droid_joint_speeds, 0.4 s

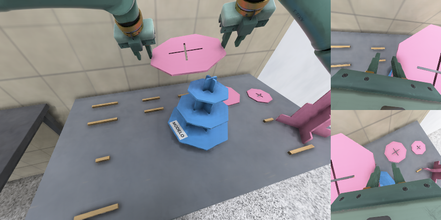R joints 107 31 -60 88 117 -143 -79, 617 -221 338, 53 -17 -83, -5 -99 16, 33. L joints 134 21 -110 85 117 -77 -93, 630 77 292, 54 -11 -84, -1 -99 12, 33. Torso joints 270. Base. Head 0 46. Camera 175 0 466, 70 0 -72, 0 -100 0

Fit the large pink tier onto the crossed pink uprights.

[0.00, 0.00, 0.00, 0.01, 0.01, 0.00, 0.01, 0.67, 0.00, 0.00, 0.00, 0.01, 0.00, 0.00, 0.00, 0.67, 0.000, 0.015, -0.020, -0.047, 0.00, 0.00]
